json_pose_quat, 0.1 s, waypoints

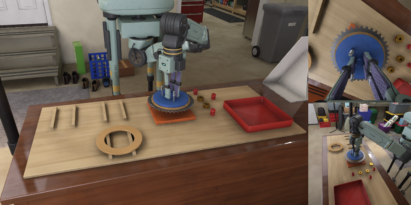R 744 4 94, 0 0 -100, -50 87 0, 20. Base. Camera 1520 -257 520, -84 21 -50, 24 97 1
{"arm": {"position": [0.744, 0.004, 0.094], "rotation": [0.002, -0.256, 0.967, 0.001], "gripper": 0.020}, "base": [0.000, 0.000, 0.000]}

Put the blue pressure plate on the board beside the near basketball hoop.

{"arm": {"position": [0.746, 0.003, 0.101], "rotation": [0.001, -0.256, 0.967, 0.000], "gripper": 0.010}, "base": [0.000, 0.001, 0.000]}
